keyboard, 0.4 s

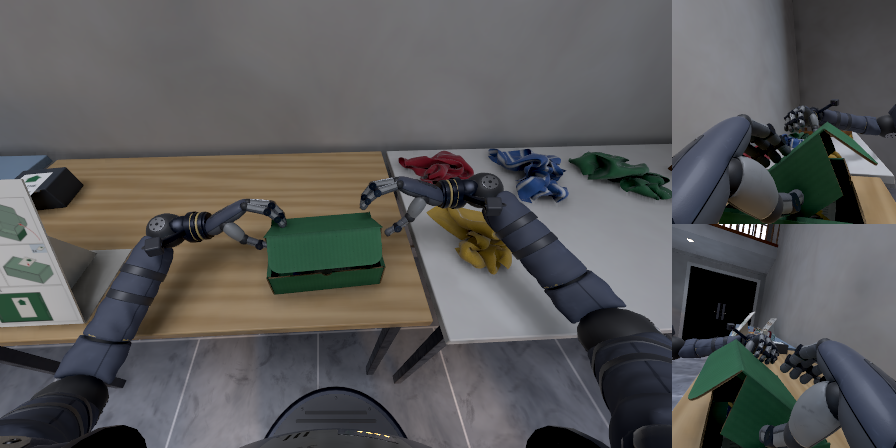R 90 378 352, -73 62 -29, -68 -64 36, 66, tips 15 7 125, 21 88 125, 4 87 125, -12 88 122, -27 89 109. L -133 402 326, 86 48 -20, -51 71 -49, 41, tips 14 -19 124, 21 -75 125, 4 -75 125, -13 -76 122, -28 -77 109. Base. Head 0 49. Camera 1303, 0 75 66, 100 0 0

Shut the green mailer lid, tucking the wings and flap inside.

R> a3 r19 s11 i7 e6 l14 z2 little -1 3 -1 L> a1 x1 thumb 0 -1 0
